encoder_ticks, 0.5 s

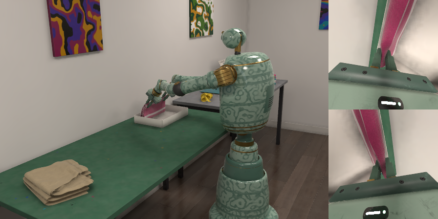R joints 68 18 -59 63 53 -75 -28, 716 -166 130, 63 0 -78, 78 -1 63, 14. L joints 76 1 -70 44 53 -71 -23, 724 55 129, 62 1 -78, -78 1 -62, 13. Torso joints 341. Base. Camera -619 2029 764, 50 -82 -27, -86 -51 -3
2822,2253,1376,2760,2648,1199,1733,14,2910,2057,1248,2550,2651,1246,1792,13,341,0,0,2048

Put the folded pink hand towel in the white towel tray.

2792,2262,1380,2789,2713,1122,1752,10,2875,2071,1266,2590,2713,1162,1801,10,341,0,0,2048
